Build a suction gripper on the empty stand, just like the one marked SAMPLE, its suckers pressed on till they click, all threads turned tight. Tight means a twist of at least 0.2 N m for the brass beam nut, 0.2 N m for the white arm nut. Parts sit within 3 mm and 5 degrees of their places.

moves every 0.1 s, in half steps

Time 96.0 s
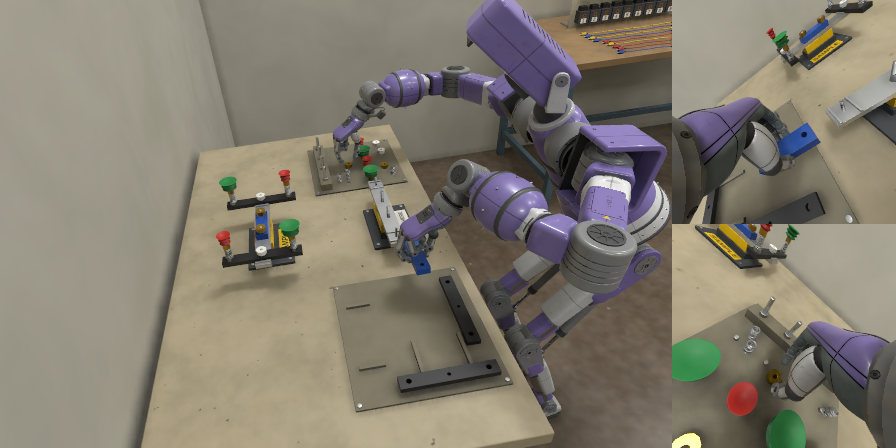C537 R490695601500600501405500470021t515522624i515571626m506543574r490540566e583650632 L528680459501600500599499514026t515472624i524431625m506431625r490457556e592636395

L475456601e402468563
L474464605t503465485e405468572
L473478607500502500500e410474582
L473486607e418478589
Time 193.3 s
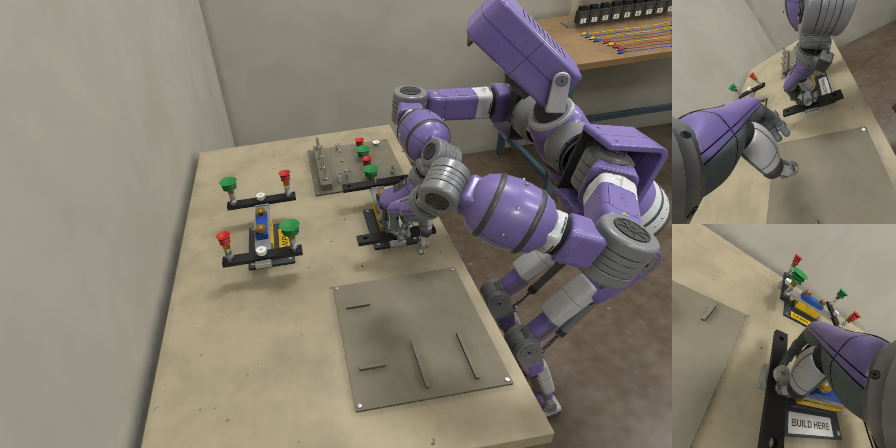C537 R518683484500600500401500513013t510527624i517565625m507545563r490543556e536635556 L523656437500600500550500413042t515482624i524425626m506425625r490460566e598632393

Rt502494500i500506500m500499502r500499502
Rt504492500i499509500m500499505r500499505
Rt504495500m500500506r500499505
Rm500500506r500499505
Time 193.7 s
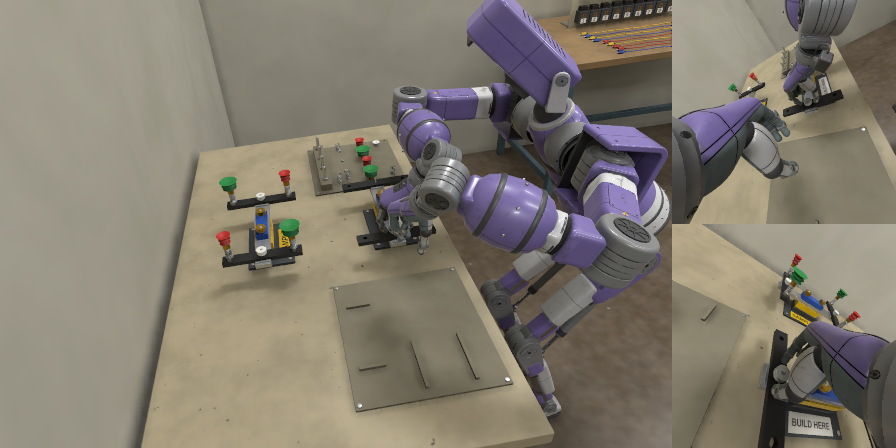C537 R518683484500600500401500513024t514521624i516574625m507544568r490542561e536635556 L523656437500600500550500413042t515482624i524425626m506425625r490460566e598632393

Rt501501500i499501500m500500506r500499505
Rr500499504
Rm500499504r500499503
hold
Rt501500500
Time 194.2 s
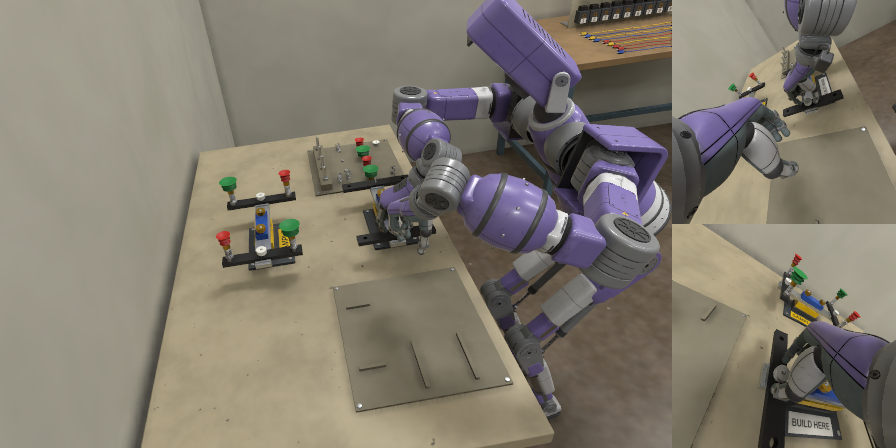C537 R518683484500600500401500513022t514522624i515574625m507543574r490541565e536635556 L523656437500600500550500413042t515482624i524425626m506425625r490460566e598632393

R500496500
R500478500
R500460506i500499500e503460503
R500460534500502500500i500498500e506450533
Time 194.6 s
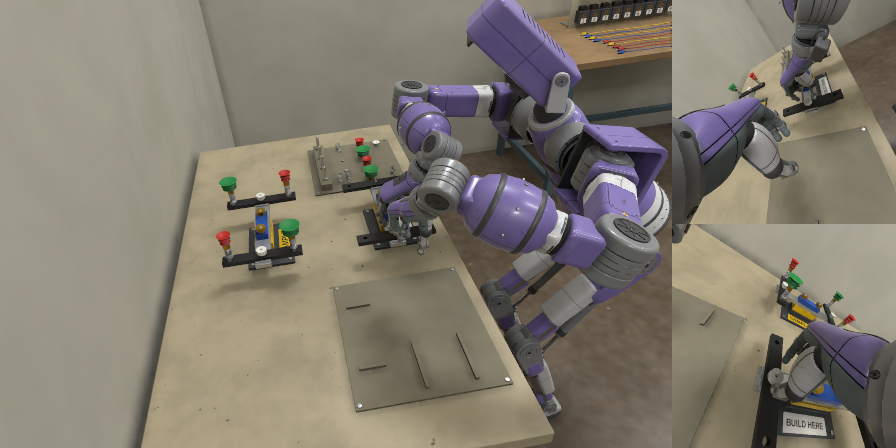C537 R519678485499600500401499513022t515521624i515574625m507543574r490541566e536631556 L523656437500600500550500413042t515482624i524425626m506425625r490460566e598632393

R500468565500504500500e505466563
R497480592501504498500e506484584
R497492606501504498500e511496602
R498500611500506500500e518504607
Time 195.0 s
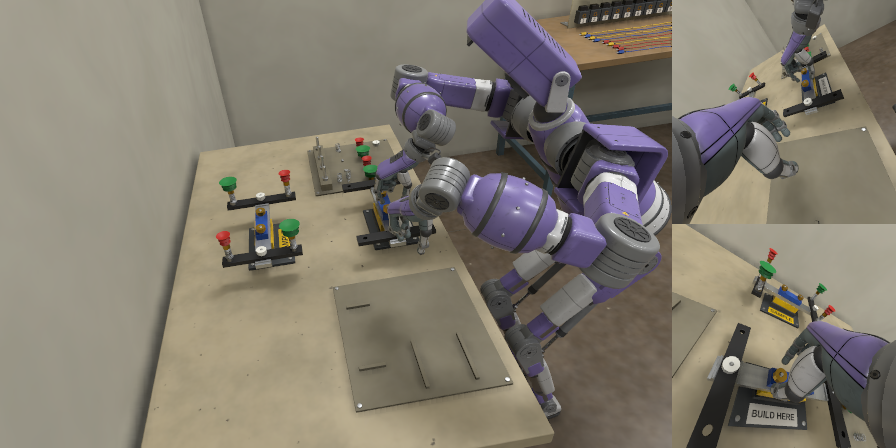C537 R518674505500600500401500516021t515521624i515572625m507543574r490541566e538626574 L523656438500600500550500413042t515482624i524425626m506425625r490460566e598632393

R498500609500506500500e526506601
R496500608503506499500e534506604
R496500610503506499500e542508602
R498506611501506498500e553512603
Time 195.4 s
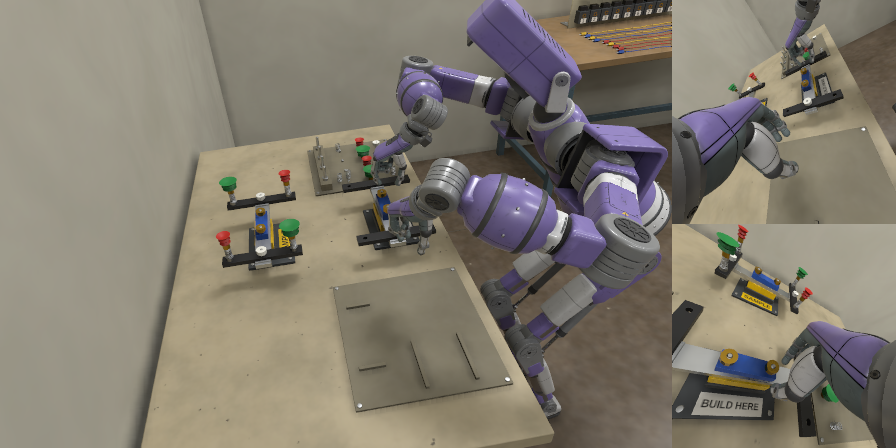C537 R518675529500600500402500520021t515521624i515572625m507543574r490541566e545628596 L523656437500600500550500413042t515482624i524425626m506425625r490460566e598632393

R498506611500506500500
R498508609
R497512606503504499500
R496514608503506499500
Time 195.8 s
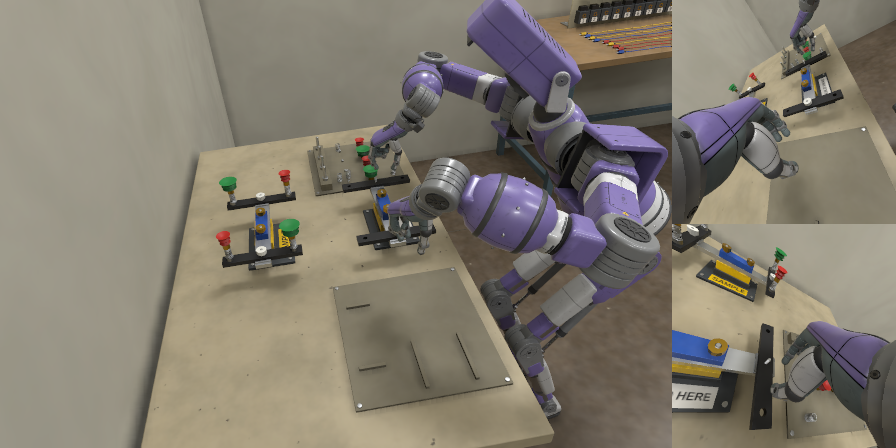C537 R517677552500600501403500524021t515521624i515572625m507543574r490541566e560633617 L523656437500600500550500413042t515482624i524425626m506425625r490460566e598632393

R498516609500506500500
R498516609500506500500
R498516609500506500500
R496516608500506500500
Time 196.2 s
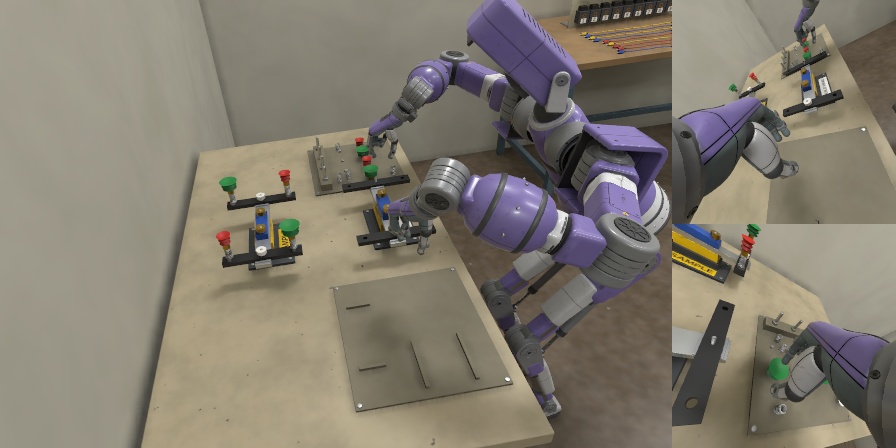C537 R517680576500600500404500528021t515521624i515572625m507543574r490541566e580638631 L523656437500600500550500413042t515482624i524425626m506425625r490460566e598632393

R496516610502506501500
R498516609502506501500
R499518607500506500500
R498518609500506500500
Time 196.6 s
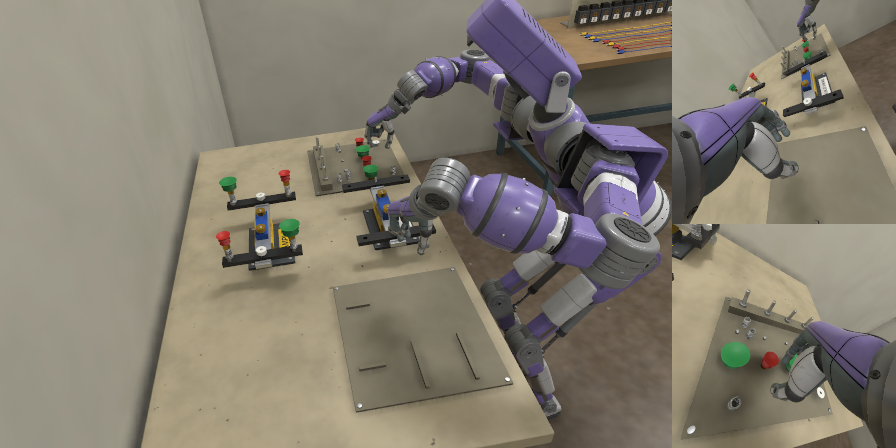C537 R517684600500600500405500532021t515521624i515572625m507543574r490541566e599641637 L523656437500600500550500413042t515482624i524425626m506425625r490460566e598632393

R498516609500506500500
R496516608499506502500e553512507 Le501500498
R497518606499506502500
R497522604502506501500
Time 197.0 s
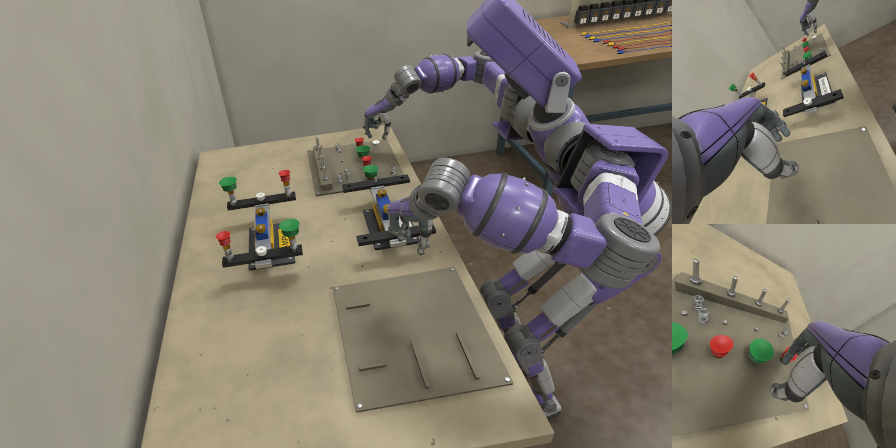C537 R516688623500600500407500536021t515521624i515572625m507543574r490541566e610643639 L523656437500600500550500413042t515482624i524425626m506425625r490460566e598632393

R499528594502504501500
R499534567
R500536538500502500500
R499524515
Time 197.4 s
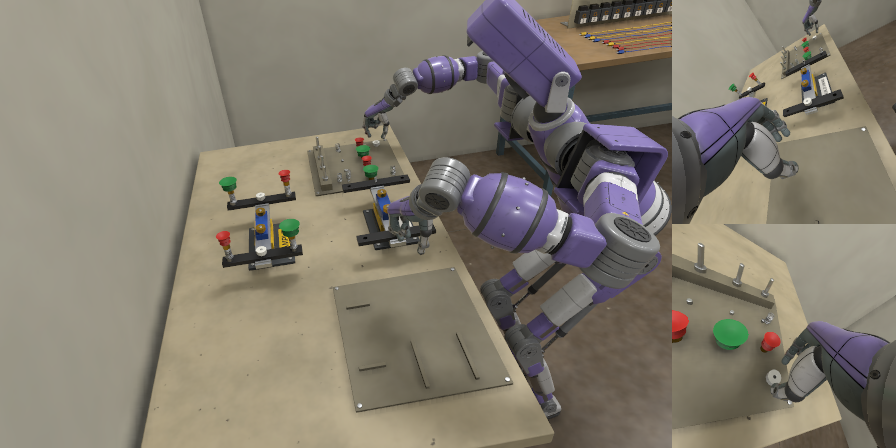C537 R516695636500600500407500537021t515521624i515572625m507543574r490541566e614643639 L523656437500600500550500413042t515482624i524425626m506425625r490460566e598632393

hold
hold
hold
R498514499
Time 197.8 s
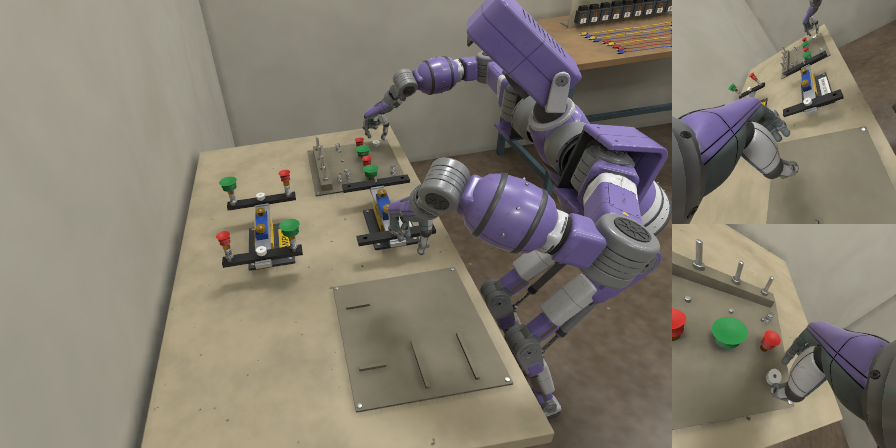C537 R516695636500600500407500538021t515521624i515572625m507543574r490541566e613643639 L523656437500600500550500413042t515482624i524425626m506425625r490460566e598632393

R498528499500502500500
R500530500
R500522500
R500512500
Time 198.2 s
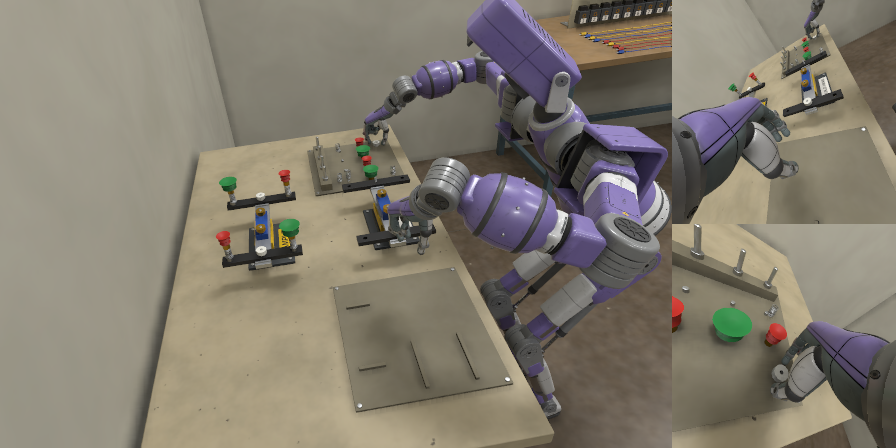C537 R516701636500600500408500538021t515521624i515572625m507543574r490541566e613642639 L523656437500600500550500413042t515482624i524425626m506425625r490460566e598632393

R500504500
hold
Rt500501500i500498500
Rt500504500i500496500
Ri500496500
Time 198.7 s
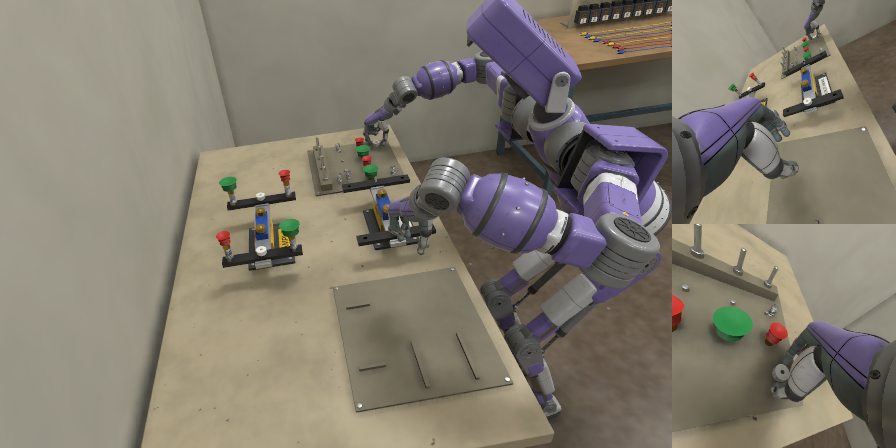C537 R516701636500600500408500538018t515523624i515570625m507543574r490541566e613642639 L523656437500600500550500413042t515482624i524425626m506425625r490460566e598632393

Ri500496500
Rt500503500i500496500
Rt500503500i500496500
Ri500496500
Rt500503500i500496500
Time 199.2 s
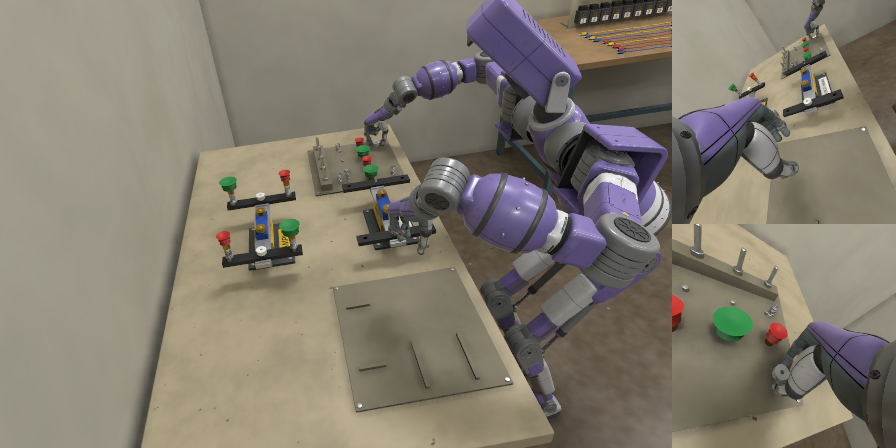C537 R516701636500600500408500538013t515527624i515566626m507543574r490541566e613642639 L523656437500600500550500413042t515482624i524425626m506425625r490460566e598632393

Ri500497499
Rt500508498i501492497m500500497r500500498
Rt501511497i502489496r500500497
Rt501512497m500500497
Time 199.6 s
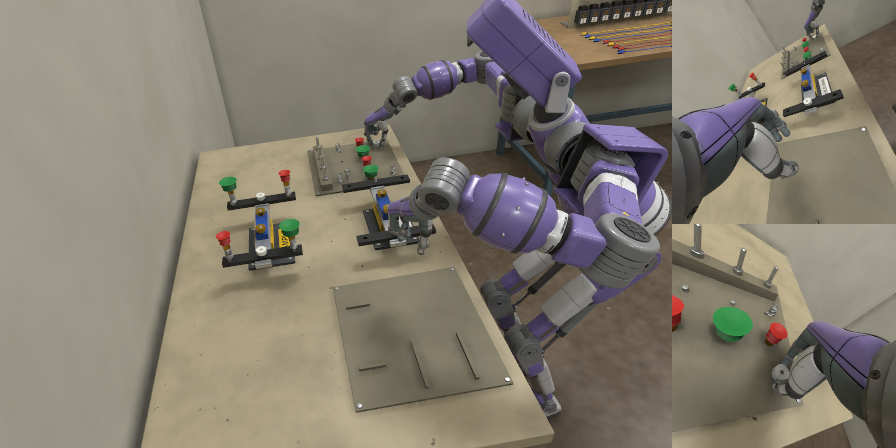C537 R516701636500600500408500538011t515528624i516564625m507543572r490541563e613642639 L523656437500600500550500413042t515482624i524425626m506425625r490460566e598632393

Rt501512497i502489497m500500497r500500497
Rt501512497m500500497r500500497
Rt501513497m500500497
R501496498i501488497m500500497r500500497
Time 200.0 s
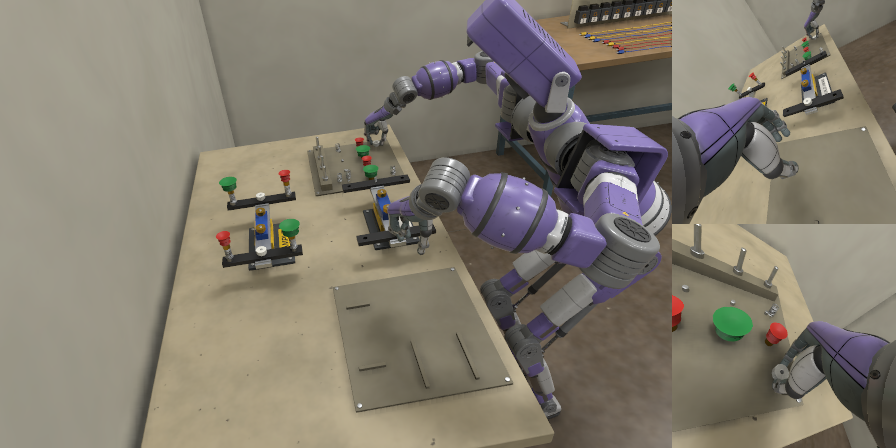C537 R516701636500600500408500538010t515528624i516564625m507543569r490541560e613642639 L523656437500600500550500413042t515482624i524425626m506425625r490460566e598632393

R500478494500498500500m500500497
R499456485500494500500t501513496i501487496m500500497r500501497
R496448454500484500500i502486496m500500497e499504502
R495452425500472500500t501514496m500500497r500501498e491504501
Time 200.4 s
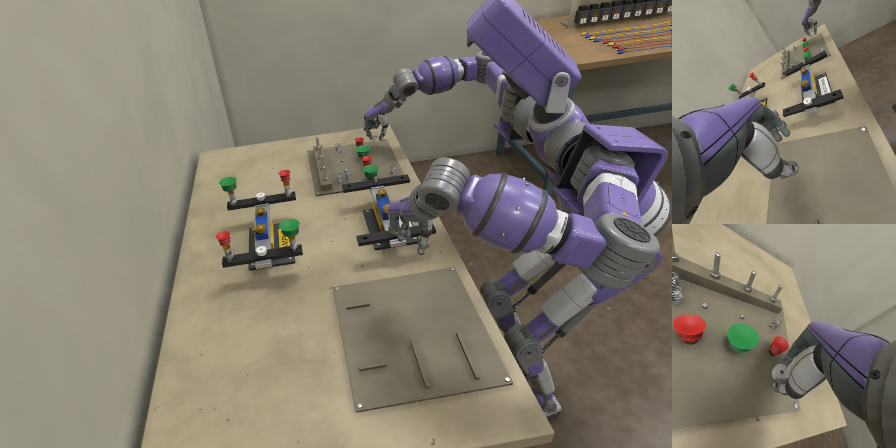C537 R516692629500600500405500530010t515529624i515564625m507544565r490542557e613643639 L523656437500600499550500413042t515482624i524425626m506425625r490460566e598632393

R494462408500466500500t502514496m500501498r500501499e484500499
R492472401500464500500t502515496i503484495e475498498
R492480401500464500500m500501499r500501499
R493480399498464499500
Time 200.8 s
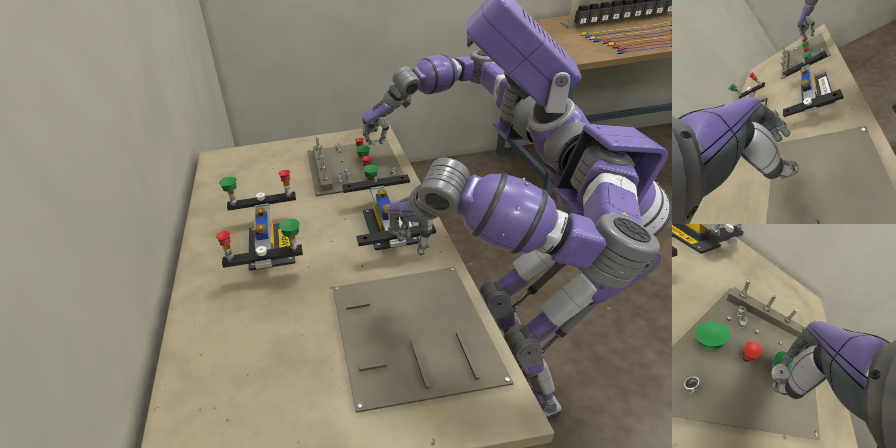C537 R514686608499600501400499504010t516529624i516564625m507545563r490543556e608642639 L523656437500600499550500413042t515482624i524425626m506425625r490460566e598632393

R494482401498464499500i502485495
R493482399498464499500
R493482399500464500500
R493480399500464500500
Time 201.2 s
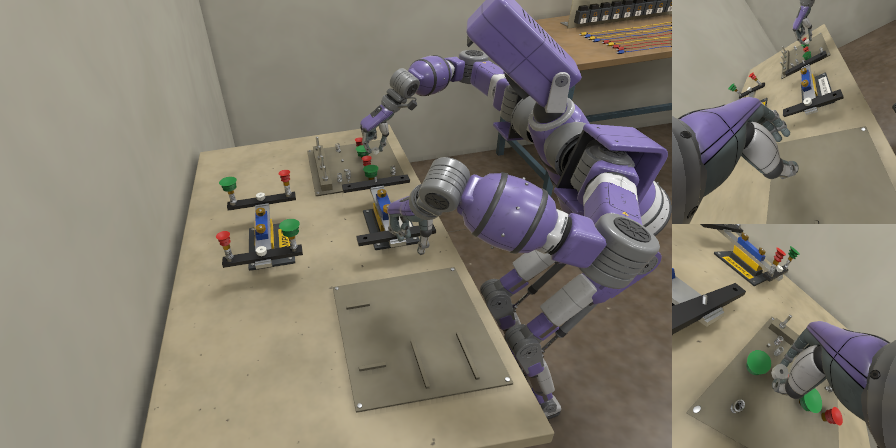C537 R512682586500600501403500477011t516529624i516564625m507545563r490543556e598641637 L523656437500600499550500413042t515482624i524425626m506425625r490460566e598632393

R494482401498464499500
R494482401498464499500
R494482401500464500500e432484476
R492480401500464500500e430480471
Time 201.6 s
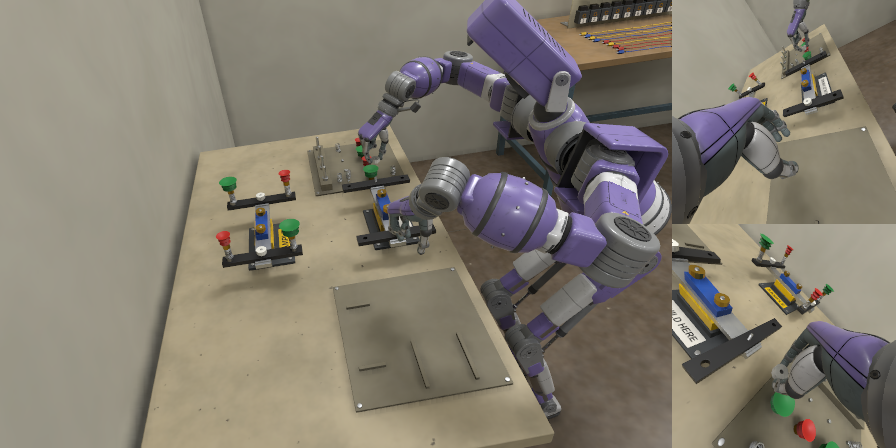C537 R511678564500600501413500451011t516529624i516564625m507545563r490543556e583639633 L523656438500600499550500413042t515482624i524425626m506425625r490460566e598631393

R494482403500464500500e433484468
R494488410500468500500e436490464
R495500433498476499500e452492472
R498510455498484499500
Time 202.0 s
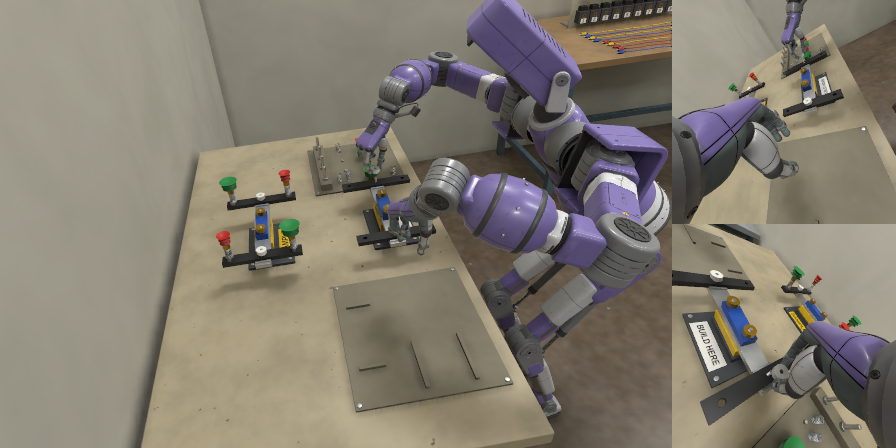C537 R510677547500600501425501434011t516529624i516564625m507545563r490543556e570636625 L523656437500600499550500413042t515482624i524425626m506425625r490460566e598632393

R500508481
hold
R500500500
hold
R500502500500498500500
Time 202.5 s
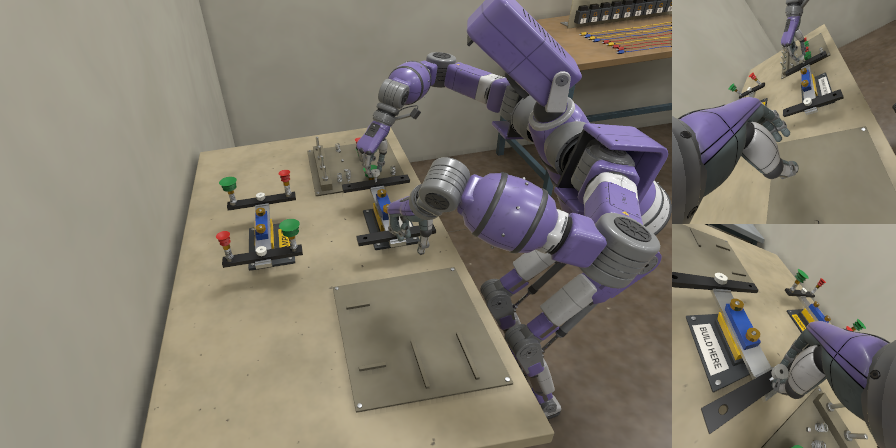C537 R510678545500600500426500433011t516529624i516564625m507545563r490543556e568636624 L523656437500600500550500413042t515482624i524425626m506425625r490460566e598632393

R499504502
R499506502
R499508502
R502512501
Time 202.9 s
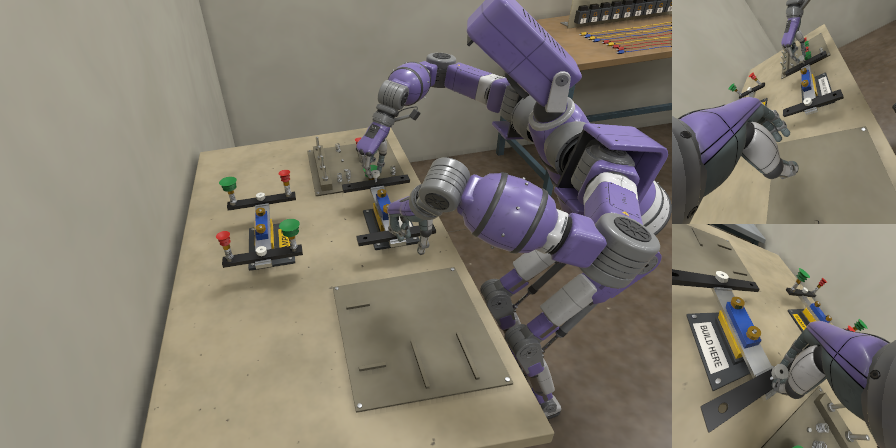C537 R510679546500600500427500432011t516529624i516564625m507545563r490543556e569637624 L523656437500600500550500413042t515482624i524425626m506425625r490460566e598632393

R500512500
R500512500
R500512500
R500512500
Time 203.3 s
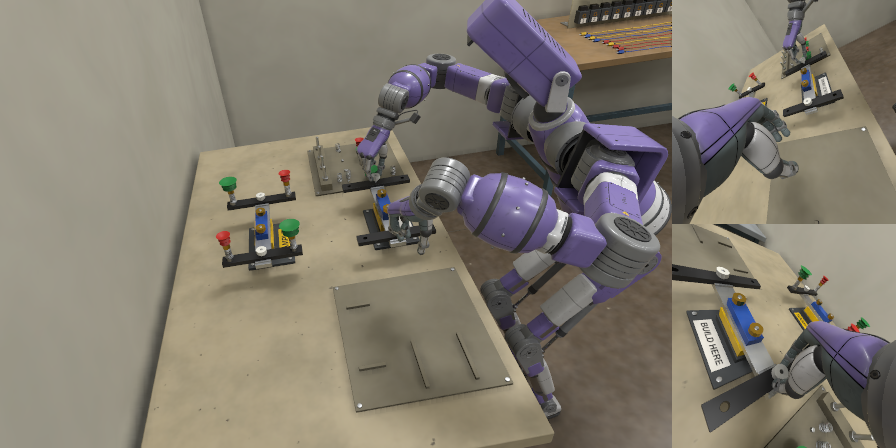C537 R510681546500600500427500432011t516529624i516563625m507545563r490543556e569638625 L523656437500600500550500413042t515482624i524425626m506425625r490460566e598632393

R500510500
R500506500t502513496i502488496
R500504500t502514496i502487496
Rt502516495i502486495
hold
R500500500
hold
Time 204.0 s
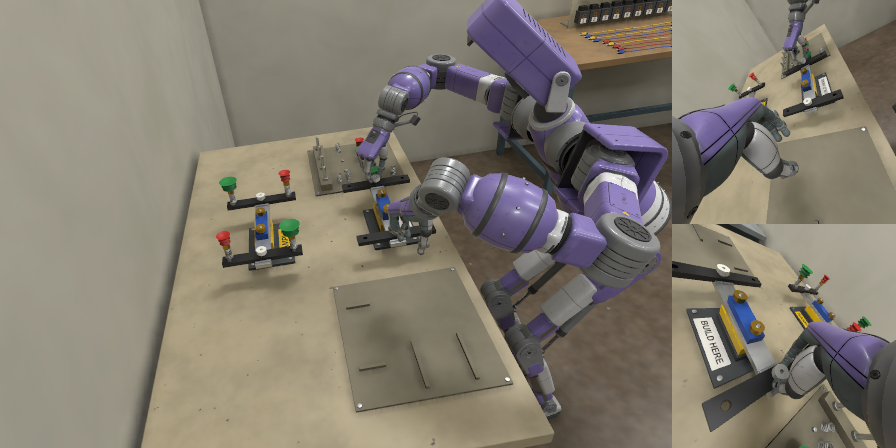C537 R510683546500600500427500432012t516528624i515564625m507545563r490543556e569638625 L523656437500600500550500413042t515482624i524425626m506425625r490460566e598632393

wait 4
Rt501508498i501493498
Rt500501500i500499500
Rt500499500i500501500
Rt500498500i500502500
Rt500498500i500502500
Rt500498500i500502500
hold
Ri500502500m500499503r500499503
Rt500499500i500502500m500499507r500498506
Rt500499500i500502500m500498507r500498508
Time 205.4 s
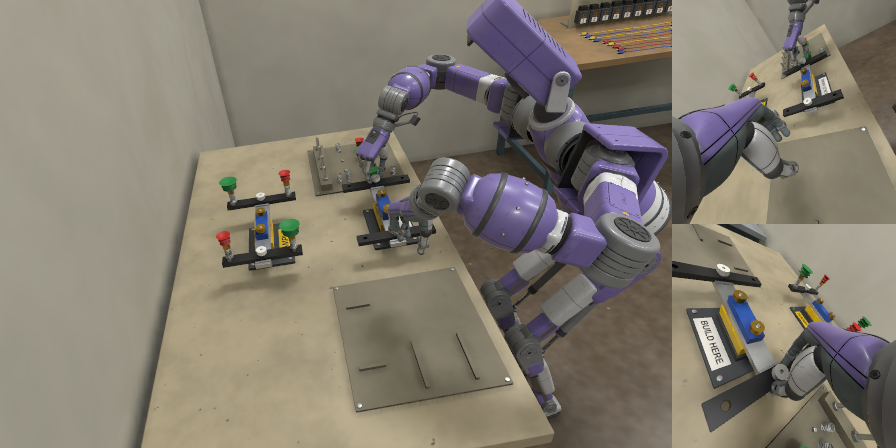C537 R510683546500600500427500432016t515525624i515568625m507544565r490542558e569638625 L523656437500600500550500413042t515482624i524425626m506425625r490460566e598632393

Ri500502500m499499507
Rt500499500m499500505r500499504
Rr500500503
R508500490
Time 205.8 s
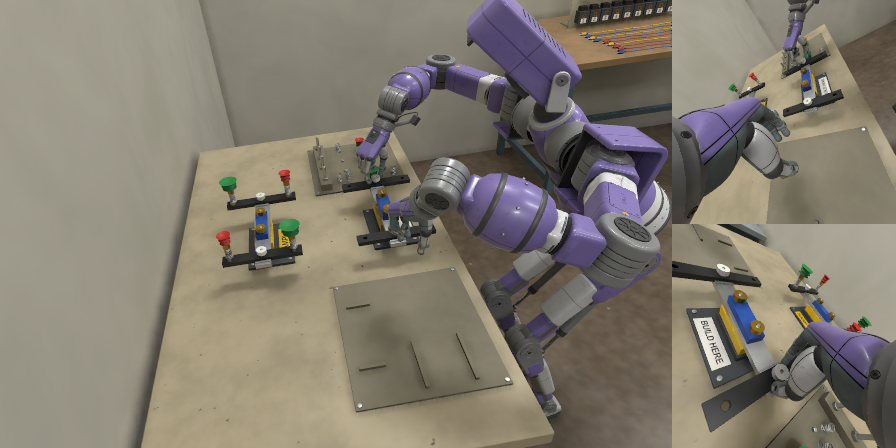C537 R510683546500600500427500432018t515524624i515571625m506543573r490540565e569638625 L523656437500600500550500413042t515482624i524425626m506425625r490460566e598632393

R523502474m500501502
R536502480
R541502509
R523500526
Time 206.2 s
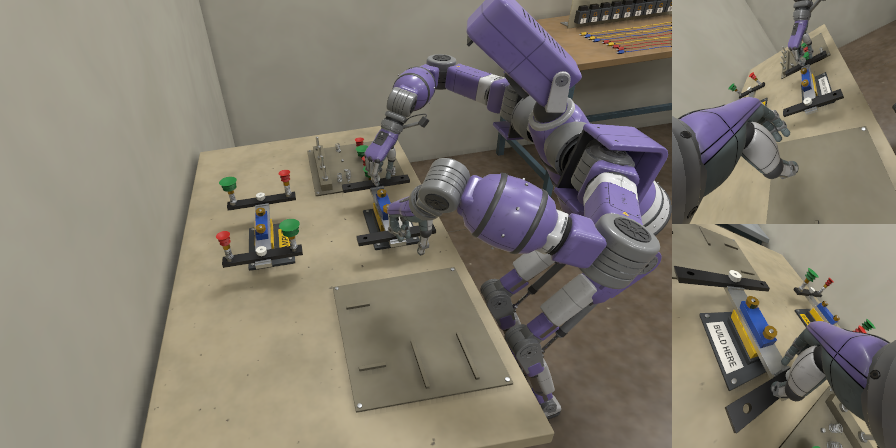C537 R516683544500600500427500432018t515524624i515571625m506544574r490541566e571638626 L523656437500600500550500413042t515482624i524425626m506425625r490460566e598632393

R489500520
R468500513
R464500520500500500500
R472502533i498499500
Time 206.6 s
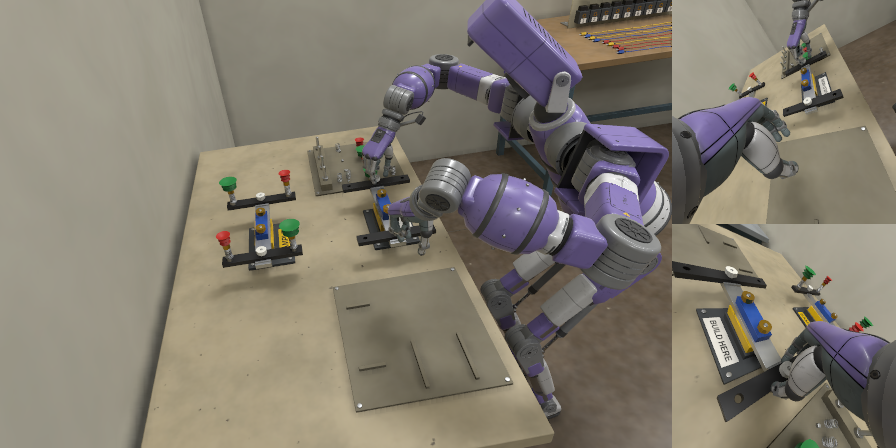C537 R513683547500600500427500432020t515524624i516574626m506544575r490541566e571639626 L523656437500600500550500413042t515482624i524425626m506425625r490460566e598632393

R486502544
R479500518i499494500
R449500469i500494500
R452500447i500498500e440490457
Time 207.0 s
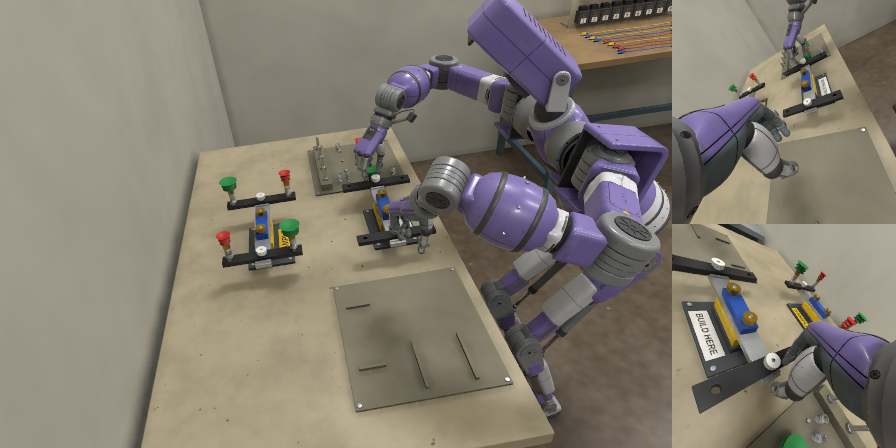C537 R506683549500600500427500432018t515524624i515570626m506544574r490541566e569639625 L523656438500600499550500413042t515482624i524425626m506425625r490460566e598632393

R494502467
R528498486i500501500
R535500482
R527500469t506500501
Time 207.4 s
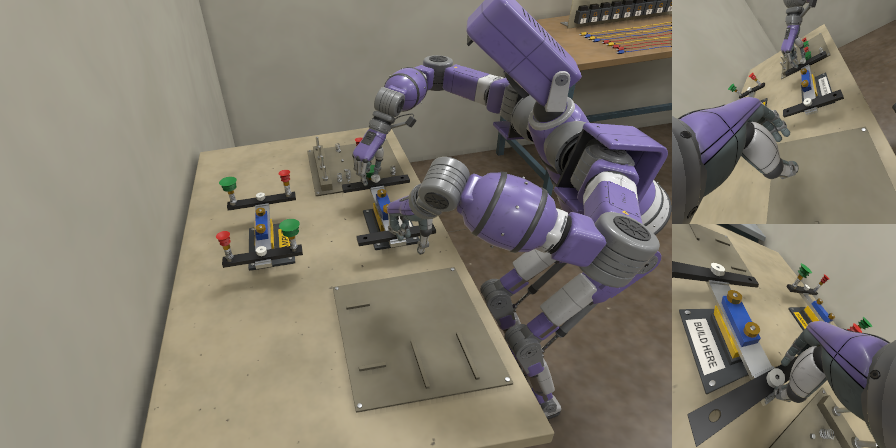C537 R508683544500600500427500432022t509520624i515570626m506544575r490541566e566638623 L523656438500600499550500413042t515482624i524425626m506425625r490460566e598632393

R514500456t508504501
R524500478t508508500
R551500529t505511499
R546500551t500503500
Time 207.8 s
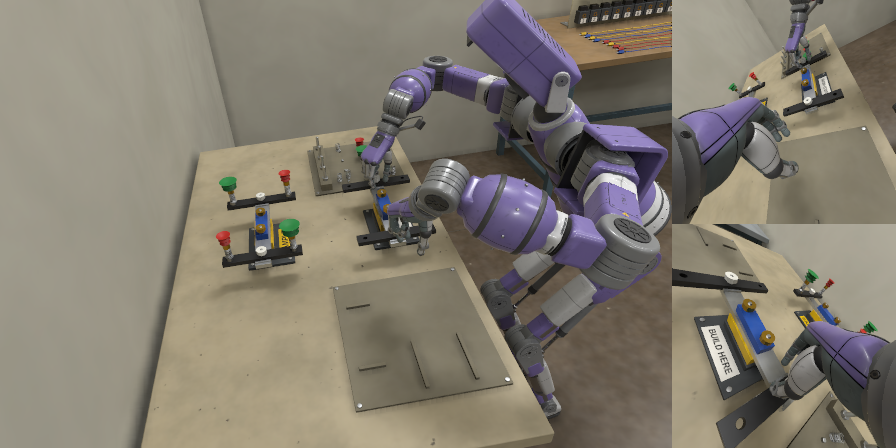C537 R514683542500600500427500432018t518524625i515570626m506544575r490541566e569638624 L522656437500600500550500413042t515482624i524425626m506425625r490460566e598632393

R504498533t498500500
R474500517t497498500
R465502518
R472502533
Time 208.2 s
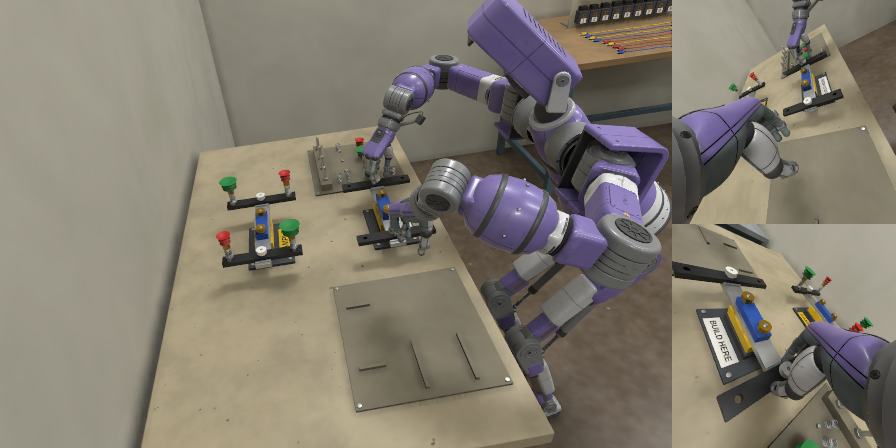C537 R512683547500600500427500432020t515524625i516574626m506544575r490541566e571639626 L523656437500600500550500413042t515482624i524425626m506425625r490460566e598632393

R488500544i499496499
R479500520i500494499
R449500469i500494499e452490467
R452500447i500498500
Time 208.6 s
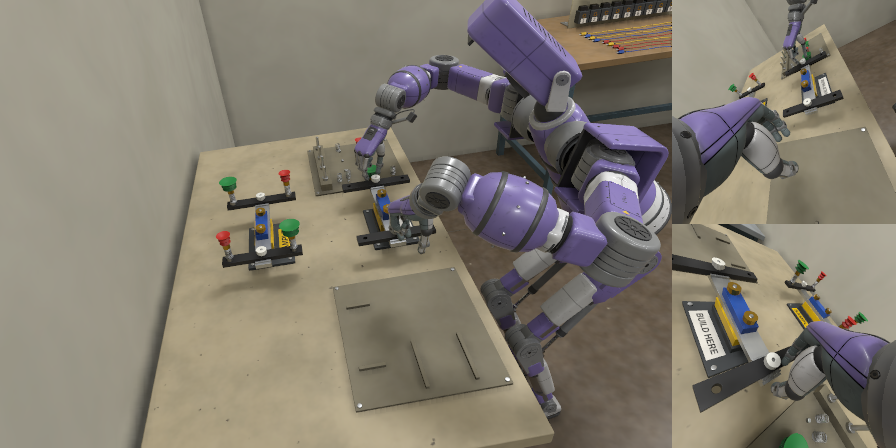C537 R506683549500600499427500432019t515523624i515570625m506544574r490541566e569639625 L523656438500600499550500413042t515482624i524425626m506425625r490460566e598631393

R493500464i500501500
R528500484i500501500
R535500484
R524500470t507501500
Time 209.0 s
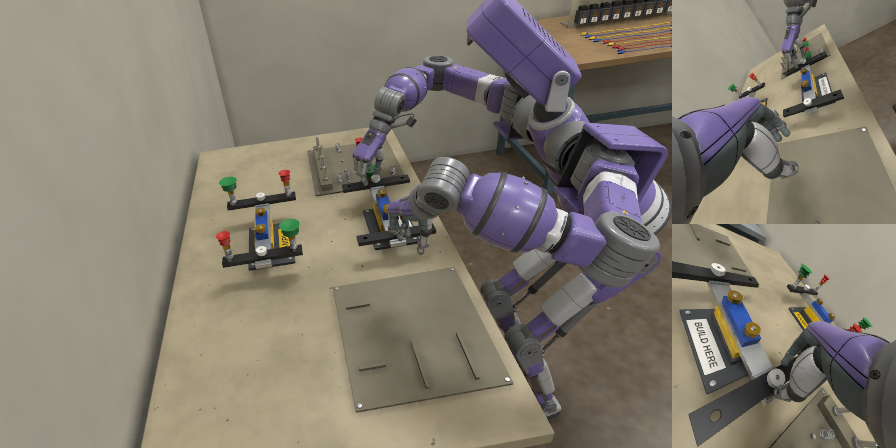C537 R508683544500600500427500432022t509520624i515570625m506544575r490541566e566638623 L523656438500600499550500413042t515482624i524425626m506425625r490460566e598631393

R514500458t509504500
R524500478t509508500
R550500527t505510499
R546500551t499503500
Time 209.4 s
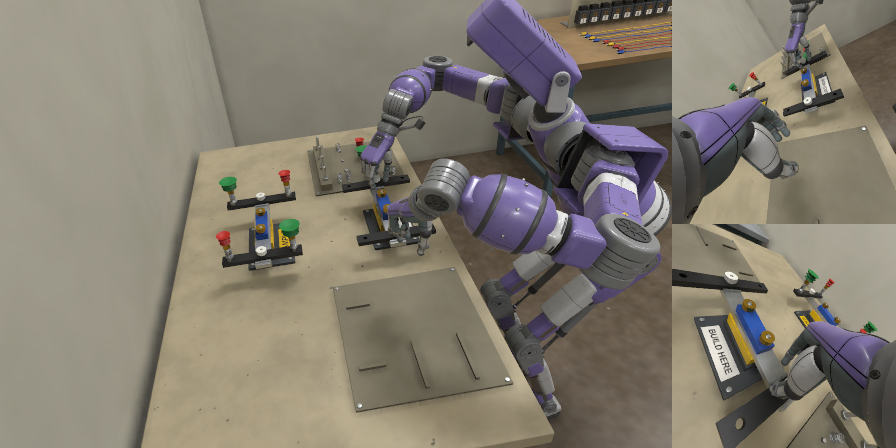C537 R514683542500600500427500432018t518524624i515570625m506544575r490541566e568638624 L522656437500600500550500413042t515482624i524425626m506425625r490460566e598631393

R506498533t497500500
R474500517
R465502518t498499500
R472502533
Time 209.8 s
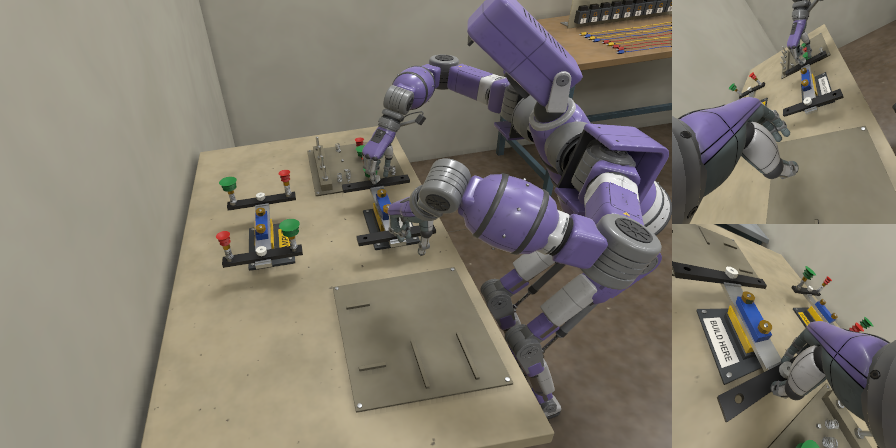C537 R513683547500600500427500432020t515524624i516574626m506544575r490541566e571639626 L523656437500600500550500413042t515482624i524425626m506425625r490460566e598631393

R486500544
R477500520i500494499e498492499
R449500469i500494499
R454500449i500498500
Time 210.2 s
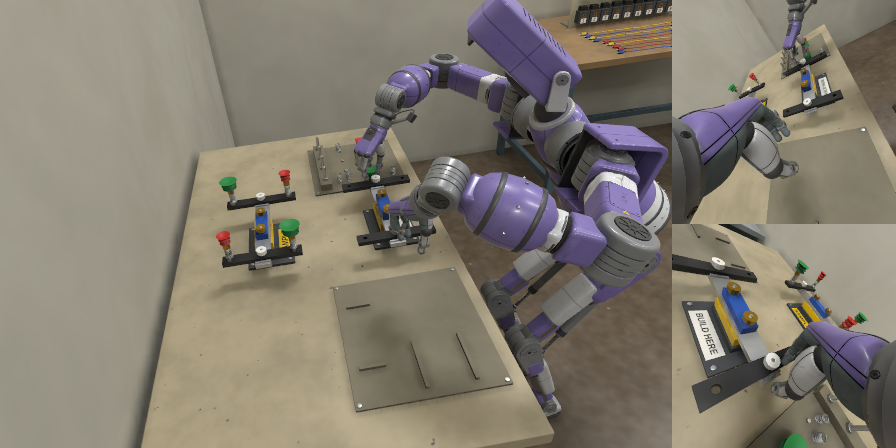C537 R506683549500600500427500432018t515524624i515570625m506544574r490541566e569638625 L523656438500600499550500413042t515482624i524425626m506425625r490460566e598632393

R495500465i500500501
R526498483i500501500
R533498483t503500500
R526500479t507500501
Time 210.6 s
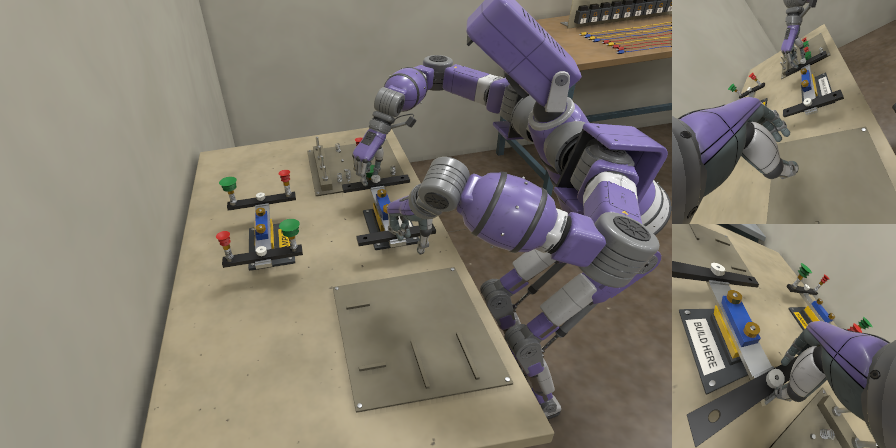C537 R508683544500600500427500432022t508520624i515570625m506544575r490541566e566638623 L523656438500600499550500413042t515482624i524425626m506425625r490460566e598632393

Rt509503500
Rt509507499
Rt507509499
Rt505510499
